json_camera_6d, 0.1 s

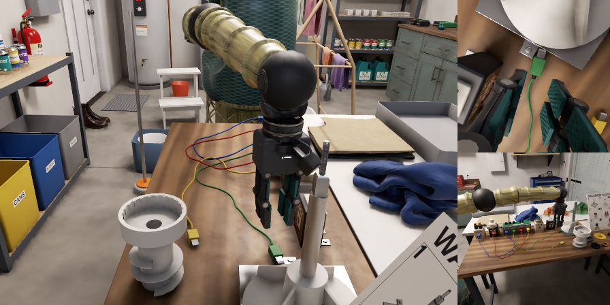R 81 102 631, -2 90 43, -98 7 -20, 29. Base. Camera 1242, 2 -91 -42
{"arm": {"position": [0.081, 0.102, 0.631], "rotation": [0.214, 0.420, -0.882, -0.977, 0.071, -0.203], "gripper": 0.029}, "base": [0.000, 0.000, 0.000]}

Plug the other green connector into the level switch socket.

{"arm": {"position": [0.080, 0.129, 0.643], "rotation": [0.216, 0.412, -0.885, -0.976, 0.073, -0.204], "gripper": 0.029}, "base": [0.000, 0.000, 0.000]}
